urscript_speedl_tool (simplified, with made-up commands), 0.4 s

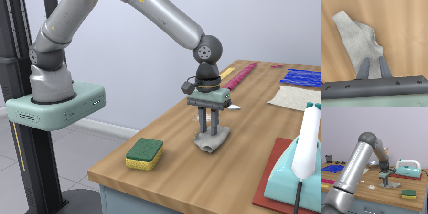R 128 365 756, 5 100 -3, -78 5 62, 23. Camera 379, -1 36 93, 100 2 0

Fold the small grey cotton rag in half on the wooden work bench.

speedl(in_tool([0.000, -0.036, 0.002, -0.05, 0.01, 0.00]), a=5)
rq_move(135)
